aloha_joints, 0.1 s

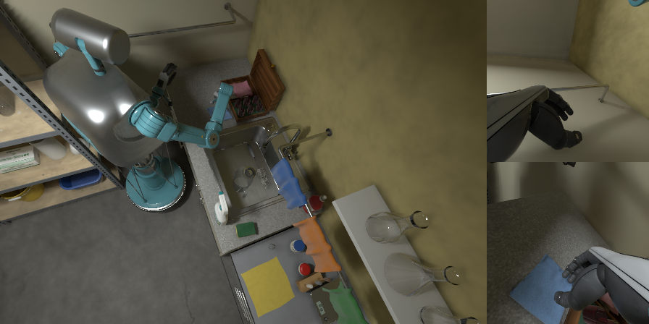R joints 38 26 -32 86 49 -83 -35, 496 -198 81, -4 -23 -97, 48 85 -22, 29, tips 15 25 124, 21 69 125, 4 69 126. L joints -3 8 -44 96 56 63 -69, 427 97 192, 97 20 -11, -11 -2 -99, 34, tips 15 -22 124, 21 -71 126, 4 -71 126. Torso joints 464. Base. Camera -204 -741 1278, 39 15 -91, 64 -76 15
[-0.053, 0.146, -0.773, 1.683, 0.969, 1.107, -1.202, 0.35, 0.015, -0.022, 0.124, 0.021, -0.071, 0.126, 0.004, -0.071, 0.126, 0.660, 0.450, -0.553, 1.503, 0.856, -1.446, -0.605, 0.30, 0.015, 0.025, 0.124, 0.021, 0.069, 0.125, 0.004, 0.069, 0.126, 0.464, 0.000, 0.000, 0.000]

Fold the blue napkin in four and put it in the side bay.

[-0.053, 0.145, -0.773, 1.683, 0.969, 1.107, -1.203, 0.35, 0.015, -0.023, 0.124, 0.021, -0.071, 0.126, 0.004, -0.070, 0.126, 0.561, 0.519, -0.454, 1.528, 0.991, -1.357, -0.710, 0.30, 0.015, 0.026, 0.124, 0.021, 0.069, 0.125, 0.004, 0.068, 0.126, 0.464, 0.000, 0.000, 0.000]
